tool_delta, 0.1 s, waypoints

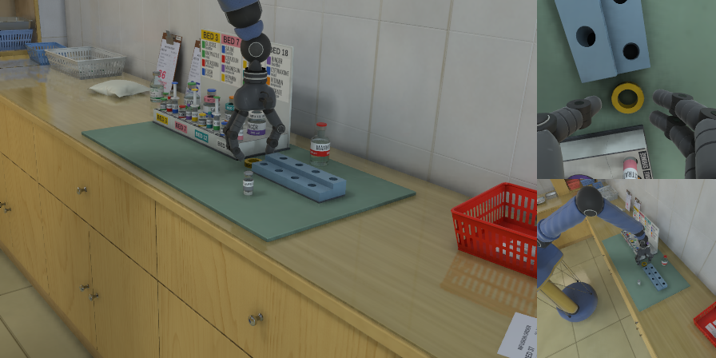R -20 490 1559, 1 100 0, -92 1 -40, 64, tips 0 -44 177, 15 43 178, -15 42 178. Base. Camera 544, 1 34 94, 100 -4 0

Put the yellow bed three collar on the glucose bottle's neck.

R501501519500500500489t500505500i500495500m500495500 B500500500
